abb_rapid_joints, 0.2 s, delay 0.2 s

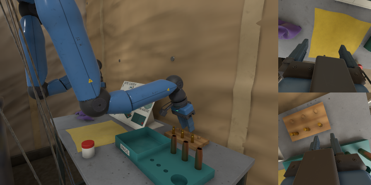R joints 8 9 94 -1 -78 1, 582 -292 119, 42 -7 -91, -16 -99 1, 34. L joints 0 -8 127 0 -114 0, 382 215 171, 9 0 -100, 0 -100 0, 94. Torso joints 773. Base. Camera -5 -685 399, 60 78 -18, 79 -61 0
T_ROB_R: MoveAbsJ [8.4,9.4,93.8,-0.6,-78.3,0.6], vmax, fine, tool0;
T_ROB_R: g_MoveTo 34.1;
T_ROB_L: MoveAbsJ [0.0,-7.9,126.9,0.0,-114.1,0.1], vmax, fine, tool0;
T_ROB_L: g_MoveTo 94.0;
Set_torso [772.8];
Set_base [0.0,0.0,0.0];

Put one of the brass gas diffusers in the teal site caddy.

T_ROB_R: MoveAbsJ [7.1,18.9,75.9,-0.2,-69.6,0.0], vmax, fine, tool0;
T_ROB_L: MoveAbsJ [0.0,-8.0,127.0,0.0,-114.1,0.1], vmax, fine, tool0;
Set_base [-0.2,0.1,0.0];
